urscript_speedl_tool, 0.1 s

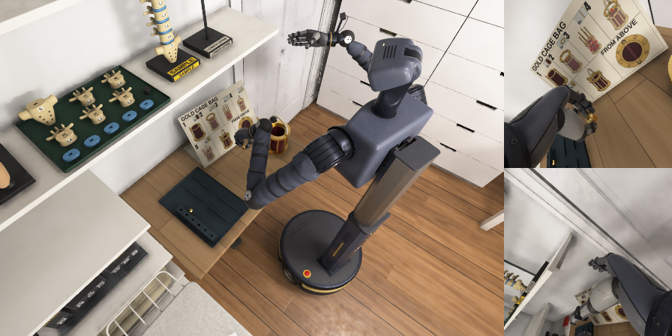R 215 718 1199, -82 4 -57, -56 9 82, 96, tips 15 -12 123, 21 106 124, 4 106 125, -13 107 122, -28 104 102. L -36 1081 888, -11 99 -13, 76 0 -65, 14, tips 15 -30 124, 24 -60 125, 6 -59 126, -10 -43 56, -22 -42 51. Base. Camera 2058, 0 82 57, 100 0 0

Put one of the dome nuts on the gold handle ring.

speedl(in_tool([0.000, 0.000, 0.000, 0.00, 0.00, 0.00]), a=5) # right
rq_move(0) # right
set_thumb([0.000, 0.000, 0.000]) # right
set_index([0.000, 0.000, 0.000]) # right
set_middle([0.000, 0.000, 0.000]) # right
set_ring([0.000, 0.000, 0.000]) # right
set_little([0.000, 0.000, 0.000]) # right
speedl(in_tool([0.252, 0.075, -0.107, 0.08, -0.01, 0.36]), a=5) # left
rq_move(254) # left
set_thumb([0.000, 0.000, 0.000]) # left
set_index([0.000, 0.000, 0.000]) # left
set_middle([0.000, 0.000, 0.000]) # left
set_ring([0.000, 0.000, 0.000]) # left
set_little([0.000, 0.000, 0.000]) # left
set_base([0.000, 0.000, 0.00])
